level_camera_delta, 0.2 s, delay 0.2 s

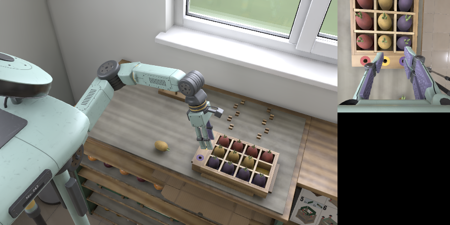R 151 896 759, 30 93 -22, -42 -8 -90, 44. Base. Camera 1014, 0 70 71, 100 0 0

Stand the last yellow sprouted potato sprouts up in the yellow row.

R437514512518501531500 B500500500
